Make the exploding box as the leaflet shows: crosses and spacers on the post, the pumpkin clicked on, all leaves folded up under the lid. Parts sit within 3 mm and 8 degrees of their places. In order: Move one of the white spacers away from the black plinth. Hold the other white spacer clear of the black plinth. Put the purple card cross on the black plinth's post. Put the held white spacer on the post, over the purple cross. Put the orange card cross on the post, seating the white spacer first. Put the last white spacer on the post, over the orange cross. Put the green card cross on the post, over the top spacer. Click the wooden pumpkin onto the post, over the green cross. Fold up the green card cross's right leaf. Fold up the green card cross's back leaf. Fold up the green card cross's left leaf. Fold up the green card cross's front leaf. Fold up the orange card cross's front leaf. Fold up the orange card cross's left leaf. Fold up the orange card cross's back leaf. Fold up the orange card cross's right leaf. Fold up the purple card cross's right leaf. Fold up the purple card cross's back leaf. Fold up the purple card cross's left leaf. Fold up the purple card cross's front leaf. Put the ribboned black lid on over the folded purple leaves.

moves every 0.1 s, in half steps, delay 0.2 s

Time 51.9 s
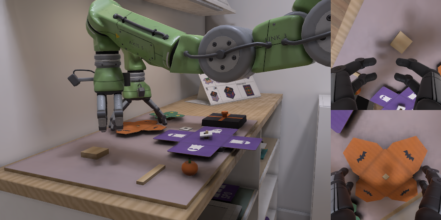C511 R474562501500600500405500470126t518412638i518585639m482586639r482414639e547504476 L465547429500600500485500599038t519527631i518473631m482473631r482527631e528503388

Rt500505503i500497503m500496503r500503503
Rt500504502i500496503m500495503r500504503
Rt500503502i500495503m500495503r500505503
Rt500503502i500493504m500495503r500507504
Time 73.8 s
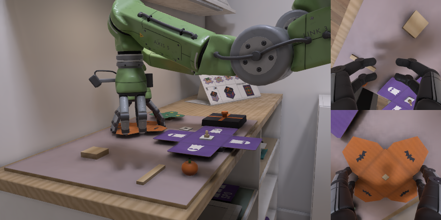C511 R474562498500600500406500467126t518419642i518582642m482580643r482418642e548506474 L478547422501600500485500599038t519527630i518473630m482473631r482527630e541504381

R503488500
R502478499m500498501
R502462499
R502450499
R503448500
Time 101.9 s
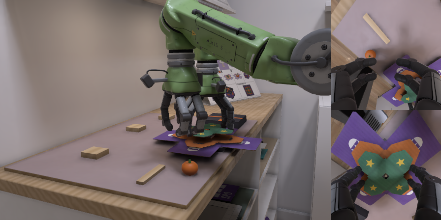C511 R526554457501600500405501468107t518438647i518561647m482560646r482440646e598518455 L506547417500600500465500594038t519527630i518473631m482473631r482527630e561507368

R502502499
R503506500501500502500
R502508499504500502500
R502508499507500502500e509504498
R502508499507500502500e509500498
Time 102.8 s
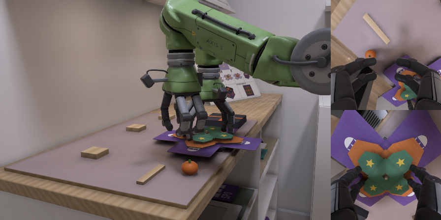C511 R526557457499600505405500468107t518438647i518561647m482560646r482440646e600519455 L506547417500600500465500594038t519527630i518473631m482473631r482527630e561507368

R501502504e500500500
R499502506e498500501
R499502506e497500500
R501502504496502498500e496500501
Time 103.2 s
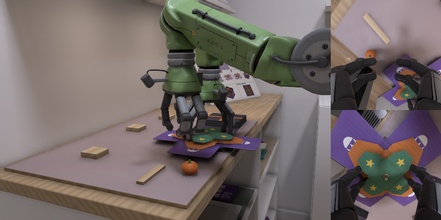C511 R526557457498600505405500468108t518438647i518562647m482560646r482439646e600519455 L506547417500600500465500594038t519527630i518473631m482473631r482527630e561506368

R501502502493502498500e496498501
R501502502493500498500i500498500
R503502500493500498500
R502502499496500498500
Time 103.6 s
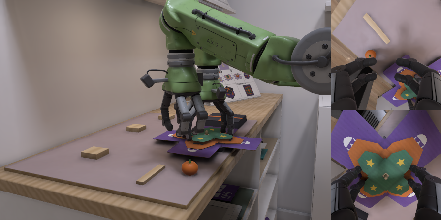C511 R526557458499600502405500469108t518438647i518561647m482561646r482439646e600518455 L506547417500600500465500594038t519527630i518473631m482473631r482527630e561506368

R502502499m500496501
hold
hold
hold
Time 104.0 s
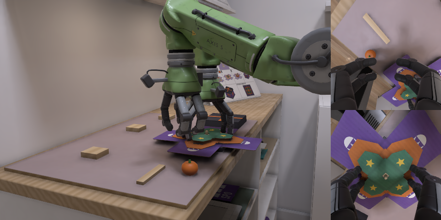C511 R526557458500600499405500469107t518438647i518561647m482560646r482439646e599518456 L506547417500600500465500594038t519527630i518473631m482473631r482527630e561506368

R502500499
hold
hold
hold
Ri500499500m500498500r500502500
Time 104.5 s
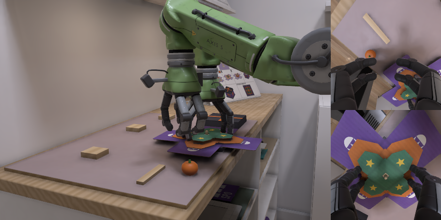C511 R526557458500600499405500469108t519437647i518561646m482560646r482438646e599518456 L506547417500600500465500594038t519527630i518473631m482473631r482527630e561506368

Rt501500500i500499500m500499500r500499500
Rt500499500i500501500m500501500
Rt500498500i500502500m500502500r500498500
Rt500497500i500503500m500503500r500498500
Rt500497500i500504500m500504500r500497500
Rt500497500m500504500r500496500
Rm500504500
Rr500499500
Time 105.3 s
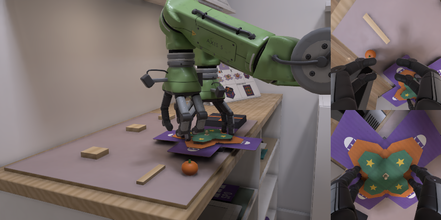C511 R526557458500600499405500469115t519434647i518565646m482564646r482436646e599518456 L506547417500600500465500594038t519527630i518473631m482473631r482527630e561506368

Rm500501500
Rm500499500
hold
R503494500
R503486500
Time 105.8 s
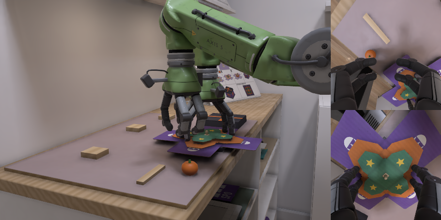C511 R526557458500600499405500469117t519433647i518566646m482566646r482434646e599518456 L506547417500600500465500594038t519527630i518473631m482473631r482527630e561506368

R500478500t500501500r500499500
R500472500
R502472499r500500501
R502476499
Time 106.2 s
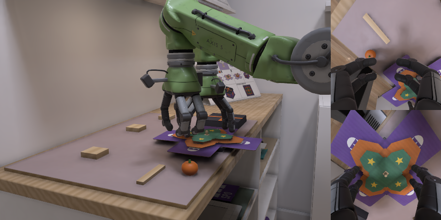C511 R526554458500600499405500469117t519433647i518566646m482566646r482433646e599517456 L506547417500600500465500594038t519527630i518473631m482473631r482527630e561506368

R502484499
R502490499r500501500
R503496500
R503496500
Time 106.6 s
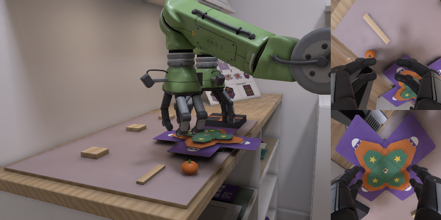C511 R526550458500600499405500469116t519434647i518566646m482566646r482433647e598513456 L506547417500600500465500594038t519527630i518473631m482473631r482527630e561506368

hold
hold
R502500499
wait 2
R498500487t500506500i500494500m500494500r500505500 L491500492
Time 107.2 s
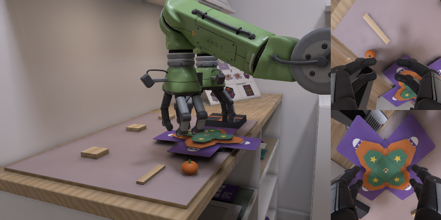C511 R526549458500600499405500469116t519434647i518566646m482566646r482434647e598513456 L506547417500600500465500594038t519527630i518473631m482473631r482527630e561506368

R495500474t500511500i500488500m500488500r500511500e496492498 L479500478e498502501
R489498456t500511500i500488500m500487500r500512500 L459498463e492496503
R484498442t500508500i500488500m500487500r500512500 L441498449
R480500427t500505500i500488500m500487500r500512500 L425500434
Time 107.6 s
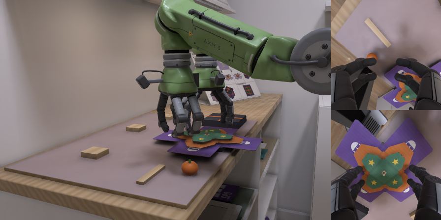C511 R525549454500600499405500469100t519442647i518558646m482558646r482442647e597512455 L503547414500600500465500594038t519527630i518473631m482473631r482527630e560506368

R477498417t500504500i500488500m500487500r500512500 L415500424
R475498406500498500500t500506500i500488500m500488500r500512500 L413498415
R474498402t500508500i500488500m500488500r500512500 L419498409e454500502
R473498400t500509500i500488500m500488500r500512500 L427498400e455502497
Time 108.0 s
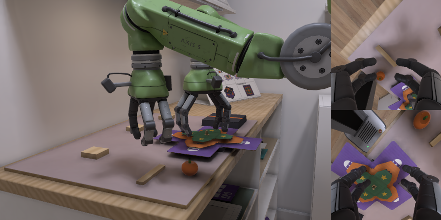C511 R520549438501600500405501469079t519449647i518544646m482542646r482456647e592512453 L487547400501600501465500594038t519527630i518473631m482473631r482527630e555505370

R473498400t500509500i500488500m500490500r500512500 L435498394
R476496408t500510500i500495500m500495500r500505500 L447496390
R481496422t500512500i500495500m500497500r500505500 L454498389
R487498442t500508500i500499500m500499500r500501500 L464498399
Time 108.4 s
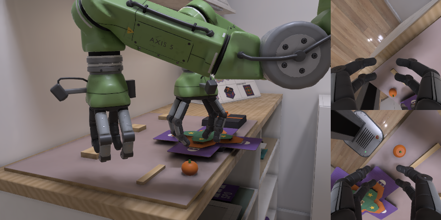C511 R514549417501600501405501468054t519460647i518530647m482529646r482470647e581513446 L471547379501600501465499594038t519527630i518473631m482473631r482527630e546504369

R491498462t500500499i500495499m500496499r500505499 L472498416
R495498476t500502500i500499500m500499500r500501500 L480498440
R496498485t500503500i500498500m500498500r500502500 L488496464
R500498493500500503500t500504500r500501500 L495496484
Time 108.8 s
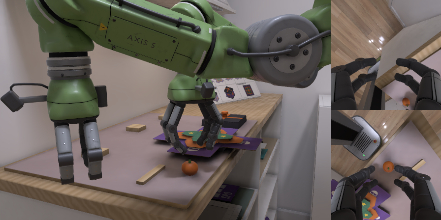C511 R511549406501600500405501468043t519468646i518526646m482527646r482473646e575513440 L463547359501600501465499594038t519527630i518473631m482473631r482527630e539502365

R502498496i500501500m500500501r500499500 L501498494
Rt500502500m500501500r500499500
R502500499m500501500
hold
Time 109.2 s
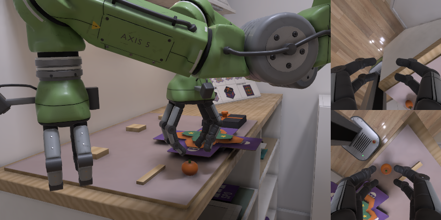C511 R510549404500600500405500468039t519471646i518526646m482526647r482473646e574513438 L462547355500600500465500594038t519527630i518473631m482473631r482527630e537502364

hold
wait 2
L504498502
R504496502 L505498504
hold
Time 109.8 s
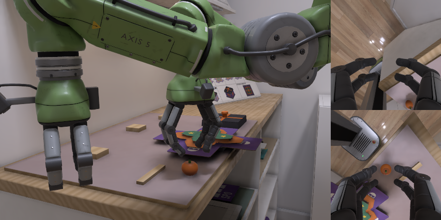C511 R510550404500600500405500468038t519473647i518527646m482527646r482473647e574513438 L462547355500600500465500594038t519527630i518473631m482473631r482527630e537502364

hold
hold
R502512503 L501498502
R501528504e502512503
R500540507e506514508
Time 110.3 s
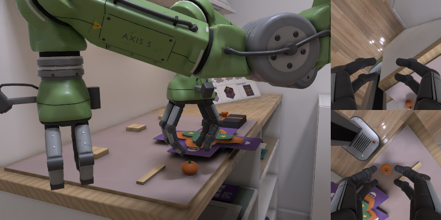C511 R510549404500600500405500468038t519473647i518527646m482527646r482473647e574513438 L462547355500600500465500594038t519527630i518473631m482473631r482527630e537502364

R500544507499498498500e505520506 Le500498500
R501538504
R501528502
R503514500
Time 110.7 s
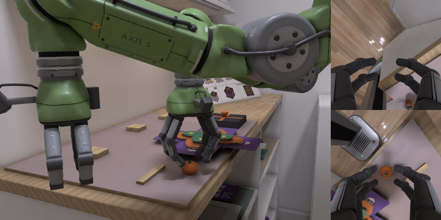C511 R510557405501600500405501467038t519473647i518527646m482527646r482473647e575516439 L462547355500600500465500594038t519527630i518473631m482473631r482527630e537502364

hold
hold
Rt500503500i500498500m500498500r500503500
Rt500505500i500496500m500495500r500505500
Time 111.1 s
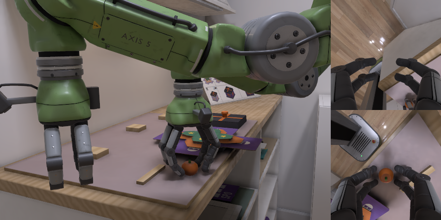C511 R509561405501600500406501467038t519473647i518527646m482527646r482473647e575518440 L462547355500600500465500594038t519527630i518473631m482473631r482527630e537501364

Rt500505500i500496500
Rt500505500i500496500m500495500r500505500
Rt500505500i500496500m500495500r500505500
Rt500505500i500496500m500495500r500505500
Rt500505500i500496500m500495500r500505500
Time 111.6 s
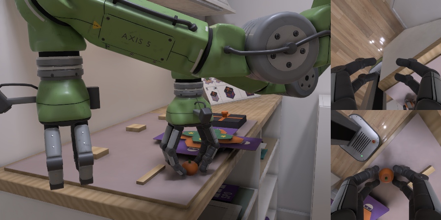C511 R509561405501600500406501467029t519479647i518523646m482522646r482478646e575518440 L462547355500600500465500594038t519527630i518473631m482473631r482527630e537501364

Rt500505500i500496500m500495500r500505500
Rt500505500i500496500m500495500r500505500
Rt500499500i500499500m500501500r500505500
Ri500501500r500505500
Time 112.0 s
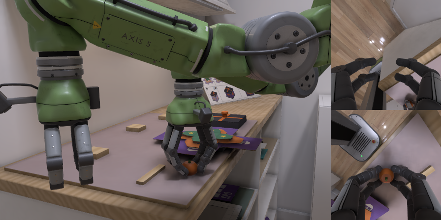C511 R509561405501600500406501467019t519484647i518519646m482517647r482484647e575518440 L462547355500600500465500594038t519527630i518473631m482473631r482527630e537501364

Rt500503499i500498499m500497499r500501499
Rt500509497i500490497m500489496r500508496
Rt500513495i500484494m500482493r500514493
R503498500t500513495i500482493m500482493r500516493
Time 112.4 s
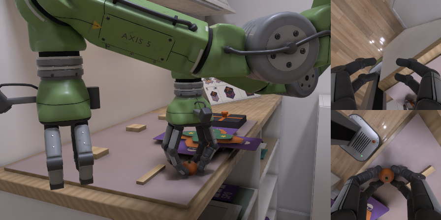C511 R509561405501600500406501467019t519484647i518519647m482517647r482487647e575518440 L462547355500600500465500594038t519527630i518473631m482473631r482527630e537501364

R503490500t499513495i500482493m500485494
R503478500m500489496
R501464502t499513494i500481492
R501454502m500488495
